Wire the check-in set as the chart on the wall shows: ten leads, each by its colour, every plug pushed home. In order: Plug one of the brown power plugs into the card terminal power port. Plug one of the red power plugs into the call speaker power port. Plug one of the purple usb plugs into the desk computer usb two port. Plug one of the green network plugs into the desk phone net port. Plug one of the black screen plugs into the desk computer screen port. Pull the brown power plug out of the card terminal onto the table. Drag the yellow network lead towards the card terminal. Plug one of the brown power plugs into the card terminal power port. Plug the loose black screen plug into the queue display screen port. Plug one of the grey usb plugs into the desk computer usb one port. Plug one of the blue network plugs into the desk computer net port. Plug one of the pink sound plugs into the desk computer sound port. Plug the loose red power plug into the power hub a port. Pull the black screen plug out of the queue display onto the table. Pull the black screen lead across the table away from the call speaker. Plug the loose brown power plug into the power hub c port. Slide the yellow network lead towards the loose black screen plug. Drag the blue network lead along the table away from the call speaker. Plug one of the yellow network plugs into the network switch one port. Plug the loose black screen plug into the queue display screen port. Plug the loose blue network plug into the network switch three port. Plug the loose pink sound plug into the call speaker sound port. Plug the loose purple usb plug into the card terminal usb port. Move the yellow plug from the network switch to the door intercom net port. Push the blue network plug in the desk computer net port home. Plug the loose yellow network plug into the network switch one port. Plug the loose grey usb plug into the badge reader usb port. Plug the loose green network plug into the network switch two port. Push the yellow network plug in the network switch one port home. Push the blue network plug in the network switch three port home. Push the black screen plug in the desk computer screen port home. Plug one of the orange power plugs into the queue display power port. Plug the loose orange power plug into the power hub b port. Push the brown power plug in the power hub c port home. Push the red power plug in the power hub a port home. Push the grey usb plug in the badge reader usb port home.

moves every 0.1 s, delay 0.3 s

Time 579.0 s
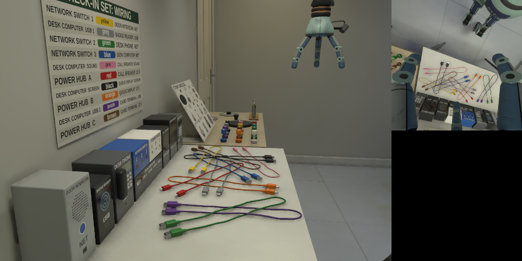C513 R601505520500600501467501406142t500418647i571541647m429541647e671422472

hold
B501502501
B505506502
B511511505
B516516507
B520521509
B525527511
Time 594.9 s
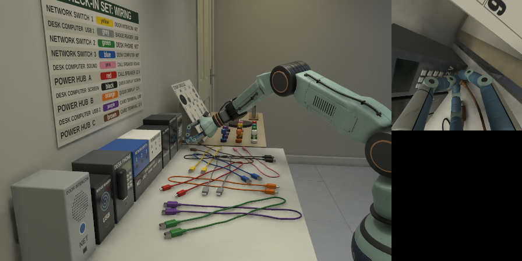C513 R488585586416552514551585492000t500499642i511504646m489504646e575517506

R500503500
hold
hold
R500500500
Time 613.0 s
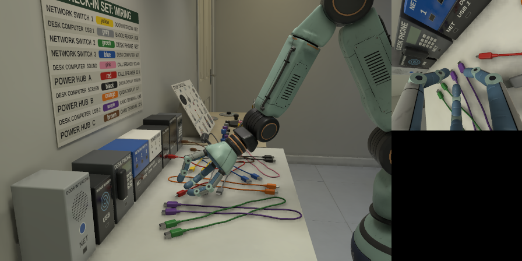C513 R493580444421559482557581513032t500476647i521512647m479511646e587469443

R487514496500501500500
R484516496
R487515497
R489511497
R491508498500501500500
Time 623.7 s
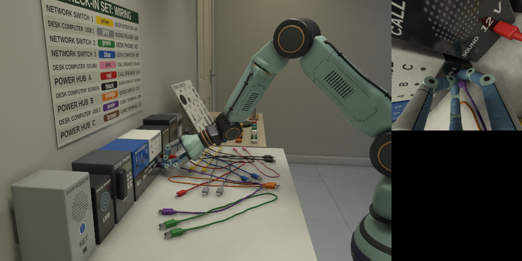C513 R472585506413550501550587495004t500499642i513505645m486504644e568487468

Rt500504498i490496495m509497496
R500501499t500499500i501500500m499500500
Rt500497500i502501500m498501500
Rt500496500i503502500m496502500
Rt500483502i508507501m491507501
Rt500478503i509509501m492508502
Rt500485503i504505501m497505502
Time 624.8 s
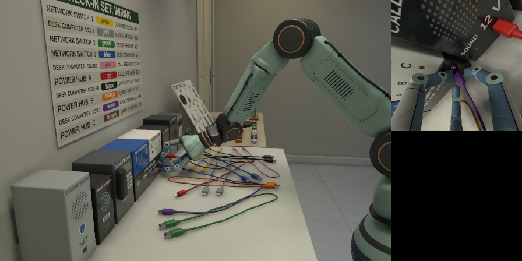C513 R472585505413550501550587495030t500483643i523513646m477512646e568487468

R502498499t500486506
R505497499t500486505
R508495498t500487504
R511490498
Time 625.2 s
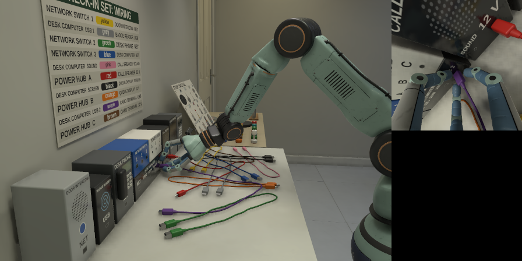C513 R473585505413550501550587495030t500480645i521512647m479512646e568487467

R513487497t500501501i498499500m502499501
R517484491500498499500t500510497i495498498m503498499
R520483482500496499500i498499500m502499500
R520484468501494499500t500506498
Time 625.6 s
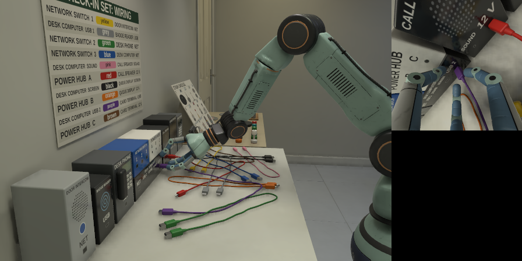C513 R478581504413550501550587495038t500467649i521512647m480512647e572483465

R519486455501492498500t500503500
R518488445501490498500
R516491440501489498500
R514494436501489497500
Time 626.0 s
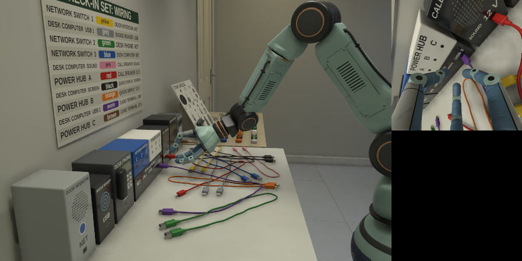C513 R487574490414551495551586501028t500477647i519511647m481511646e581475457

R512497435500489497500
R510499434500489498500
R508501435501488498500
R506504440501489498500
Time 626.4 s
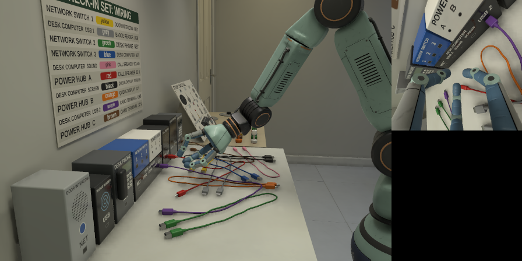C513 R492571467417554484553584509027t500478647i519511647m481511647e589468446

R504507444500490498500
R500509453500491498500
R498512460501492498500
R496514471500494499500
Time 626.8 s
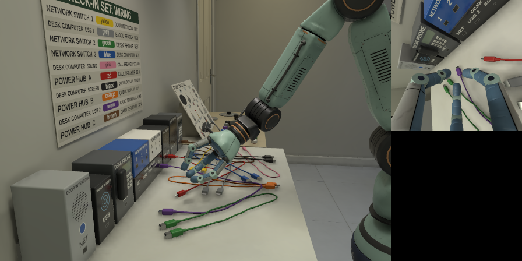C513 R495572439422557473553582518027t500478647i519511647m481511647e593467441

R495515481500496499500
R496510490
R498504497
hold
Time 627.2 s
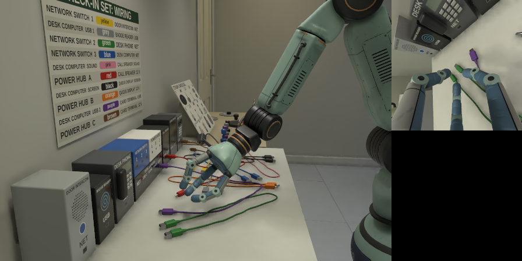C513 R494578424426559466553581524027t500478647i519511647m481511647e587469440

hold
R494507497500498500500
R488514494500496500500
R486517494500496500500
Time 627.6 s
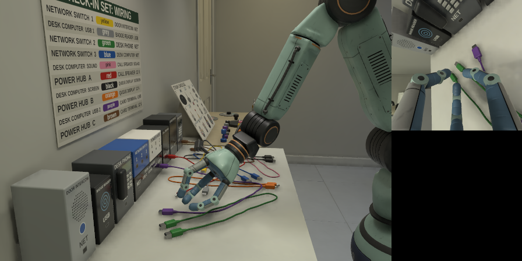C513 R494580422427559465553581525027t500478647i519511647m481511647e586469440

R487515494500496500500
R490511495500497500500
R492508496
R494506497500499501500
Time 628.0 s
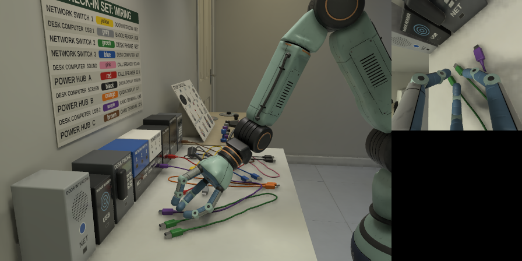C513 R489586420429559462552581528027t500478647i519511647m481511647e576474441

R496503497t500506500i495497500m504498500
R498503499
R499504500t500506500i495497500m504497500
R500504500t500506500i495497500m504497500
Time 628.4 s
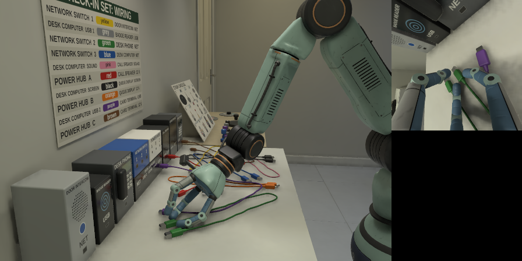C513 R485589418430559460551581529027t500479647i519511647m482511647e572477441

R500504500t500506500i497499500m504498500
R500505500t500506500i499501500m500502500
R500505500t500506500
R500505500t500502500i497502500m502503500
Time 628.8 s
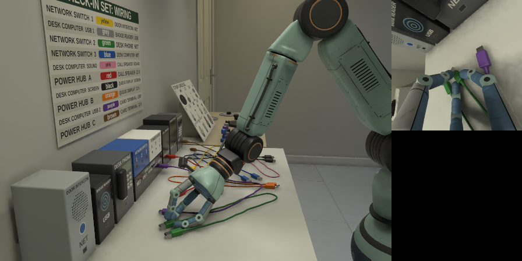C513 R485590418430558460551581529012t500488647i514505647m486505647e571478441

R500506500500500499500t500505497i491499497m509499498
Rt500510493i485496493m515496494
Rt500515491i482495490m518495491
hold
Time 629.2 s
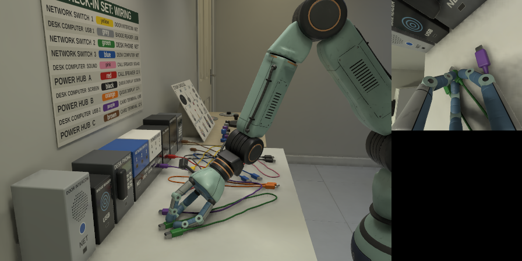C513 R485591418429558460550581529010t500490648i513503647m485504646e570478441

Rt500514493
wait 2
R500500500
R500495500
R499488501500501498500
R499481503500501497500t500509494i482493490m518494490
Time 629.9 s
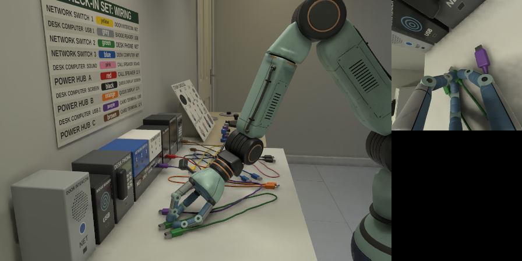C513 R485591418430558460551581529007t500492646i512503646m487503646e571478441

R499482504500502494500
R499486505501504491500
R498490506503507490500t500507496i481493489
R498492507504509490500
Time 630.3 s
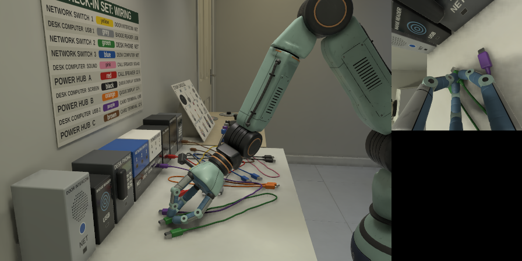C513 R485585419432562461555578528006t500495644i512504646m487505646e577474441

R497494506506511491500
R496495506507512493500m519493489
R495497506507513495500
R495500506507514497500
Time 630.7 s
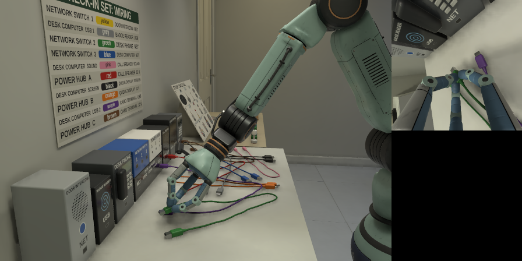C513 R484581422437572471568569525006t500495644i512504646m487505646e582471439

R495501505506513500500
R494501504505512502500
R494502504504511504500t500506497i480494489
R493503505503512508500
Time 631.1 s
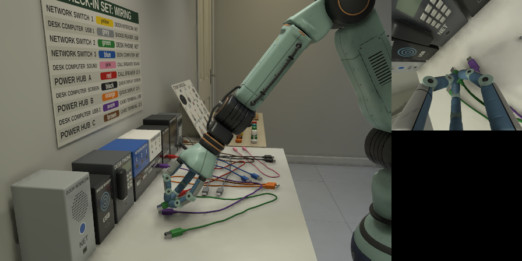C513 R482581425438578493576563516006t500495644i512504646m487505646e582471437

R491504505502513510500
R489505504501511511500
R489506504499509512500
R490506504497508512500
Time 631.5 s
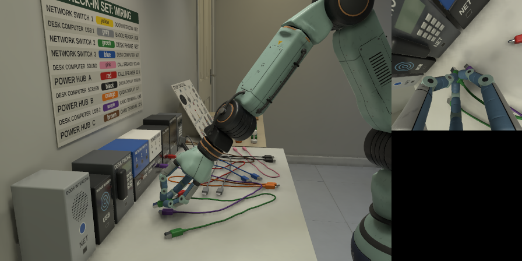C513 R479581428431573506573568507006t500495645i512504646m487505646e579472435

R489505503496506511500i480495489m519494489
R489505502495504509500
R488505503496503507500
R485504504498502504500t500505498m520494489
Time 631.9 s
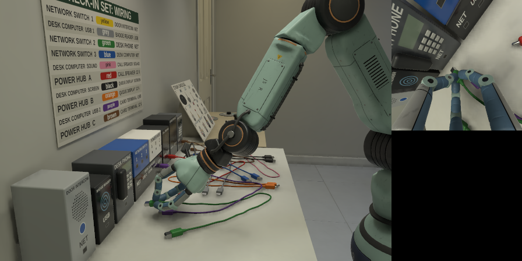C513 R473584430421559515559581495006t500495645i512505646m487505646e572476433

R486503503
R492502502
R498500501500500501500
hold
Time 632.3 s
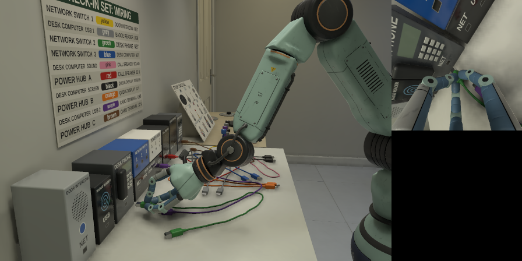C513 R468585431417554515553584490006t500495645i512505646m487505646e567480433

hold
R499499500501501502500
R498498501502502505500
R497498501502502505500t500504498i479495489m521495489
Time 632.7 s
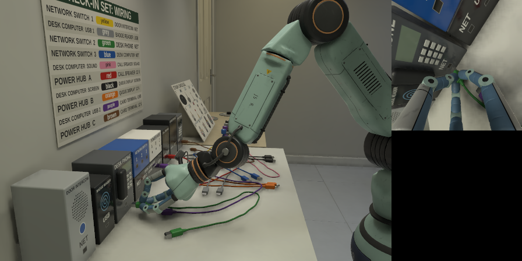C513 R467585431417553515553585490006t500495645i512505646m487505646e567480433

R495499501501501503500
R495501500
R496503499500500501500m521495488
R497503498i479495488
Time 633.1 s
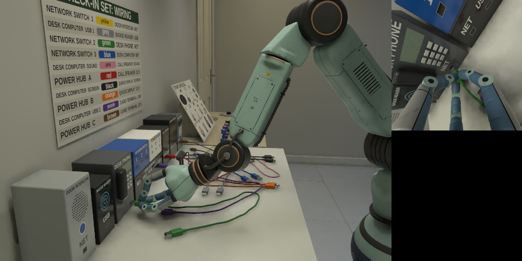C513 R465584432414548518548588491006t500495645i512505646m487505646e565482432

R497502499
R497501500t500503498m521494488
R497500500
R498500500
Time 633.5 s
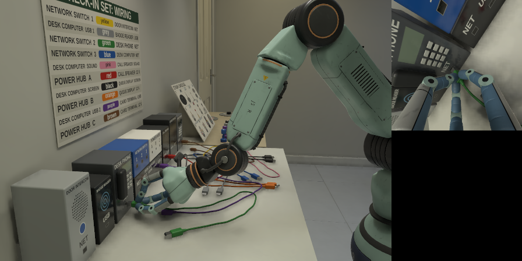C513 R464585431414547518547588491006t500495645i512505646m487506646e564483431

R498500500
Rt500503499i478496488
hold
hold
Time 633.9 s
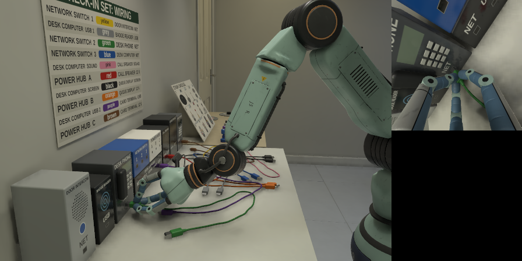C513 R463586431414547518547588491006t500495645i512505646m487506646e563483431

R499500501t500508495i471491480m529490480
R498500501t500510494i469490478m531489477
R497500501i468489477
R497500501i469490479m530489479
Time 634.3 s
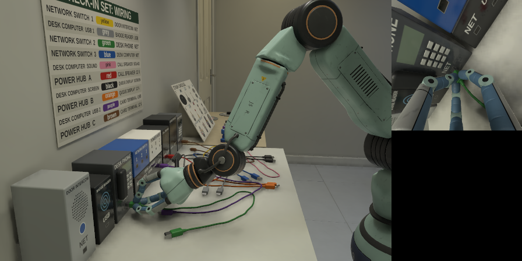C513 R463585431414547518547588491005t500495645i512505646m487506646e563483431

R495500501
R493500501t500509496
R493500501m530489478
R493500502t500508496i469490478
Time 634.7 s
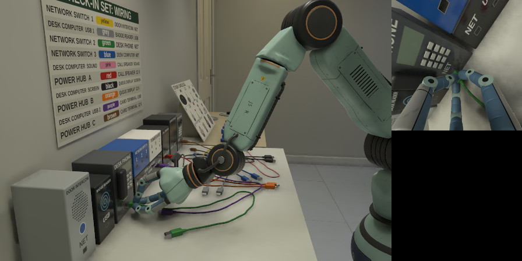C513 R462585431414547518547588491005t500496644i512505646m488505646e563484431

R491501502m530489478
R491500502t500507496
R490501502
R490501502
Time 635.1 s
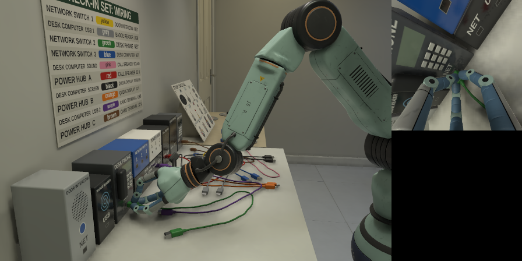C513 R461585432414548518547588491004t500497644i512506646m488506646e562484432

Rt500514490i474486481m526486482
hold
R496501501
R499502500
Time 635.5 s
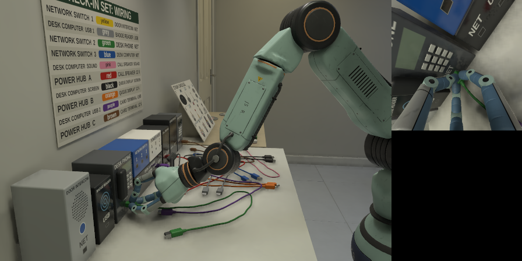C513 R460585432414548518547588491004t500497644i512506646m488506645e562484432

R500502500
hold
hold
Rt500507496i485494492m514494492
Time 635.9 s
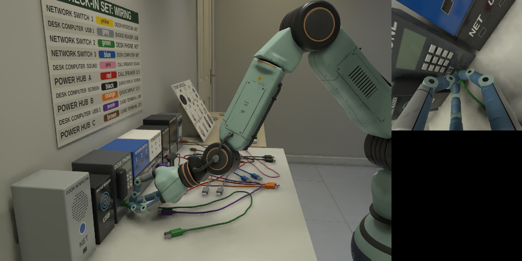C513 R460585432414547518547588491004t500497643i512504646m487504645e562484432

Rt500501500i499500500m501500500
Rt500498500i502501500m498501500
R499501500t500496500i503502500m497502500
Rt500485501i508506500m492506500
Rt500481502i509507500m491508500
Ri505505500m495505501
Rt500494501i500502500m500501500
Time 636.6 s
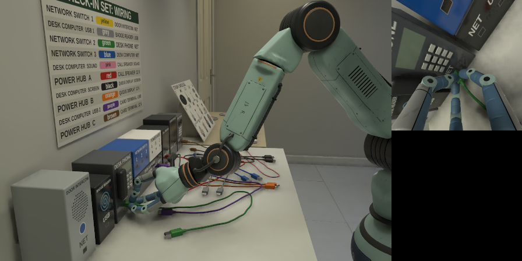C513 R460586432414547518547588491015t500491644i516507646m483507646e562484432

Rt500499501m502499500
R501500500m502499500
R503499500t500499502
R504499499t500499501
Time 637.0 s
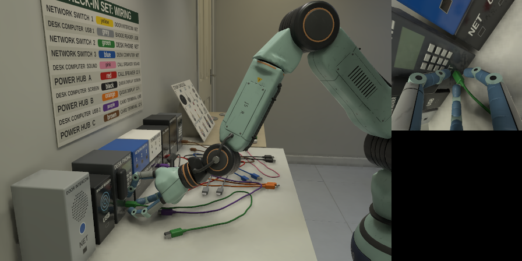C513 R460586432414547518547588491031t500478645i520512646m479511646e562484432

R507498499
R509496498
R511493498
R513489498
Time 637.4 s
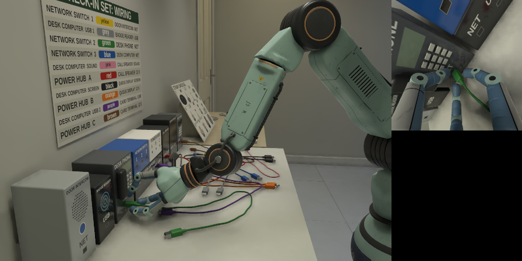C513 R462585432414547518546588491030t500477647i520512646m480511646e563483432

R516484497
R519481496
R521476496
R524471496
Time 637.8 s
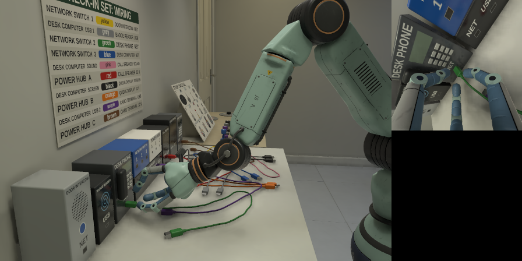C513 R467580431414547518546588491030t500477647i520512646m480511646e569479432

R523470496
R520473496
R516477497
R514481497
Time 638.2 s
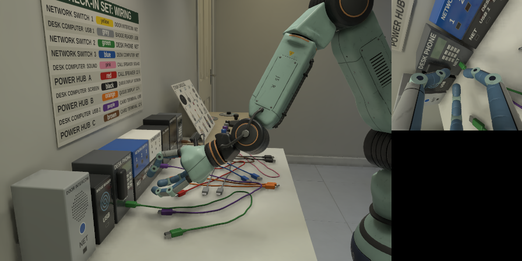C513 R477568429414547518546588491030t500477647i520512646m480511646e583470434

R509487498
R503494499
R500499500
hold
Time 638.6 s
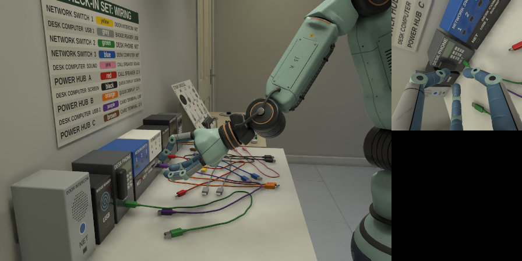C513 R484560427414547518546588491030t500477647i520512646m480511646e593466436

hold
B500499500
B498495500
B495489500
B492482500
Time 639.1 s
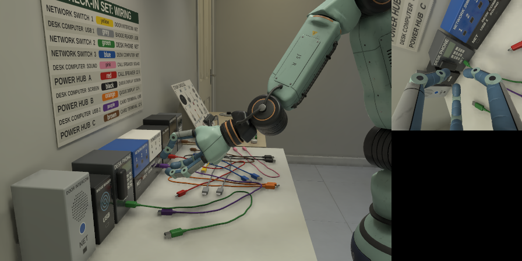C513 R484559427414547518546588491030t500477647i520512646m480511646e594466436

B490477500
B488473500
B486470500
B485467500
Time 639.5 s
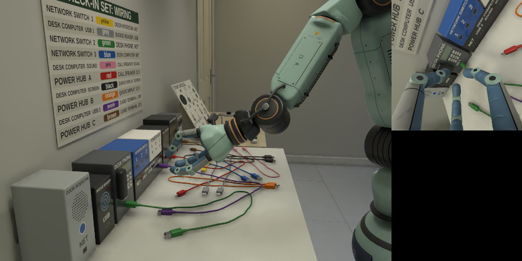C513 R489559435414547518547588491030t500477647i520512646m480511646e598466442

B485466500
B485465500
B485466500
B485467500
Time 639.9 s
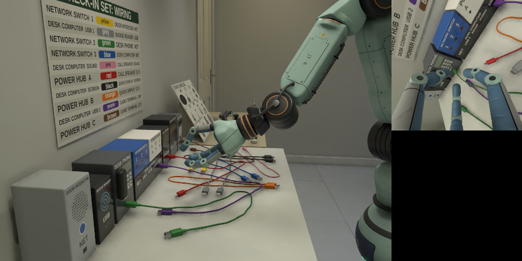C513 R498559448414547518546588491030t500477647i520512646m480511646e607466455

B486469499
B488473499
B491478500
B493483500
